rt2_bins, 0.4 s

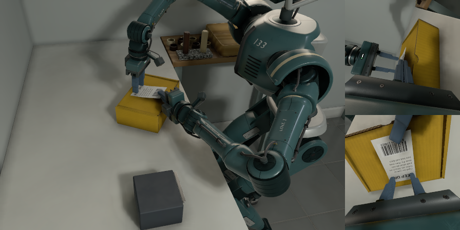R 506 -28 98, 5 -3 -100, 42 91 -1, 40. L 425 22 91, 42 -90 -13, -15 7 -99, 0. Base. Camera 508 917 718, -11 -77 -62, -99 11 3

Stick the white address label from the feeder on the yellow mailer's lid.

0 128 128 115 128 128 128 163 128 128 128 128 128 128 255 128 128 128
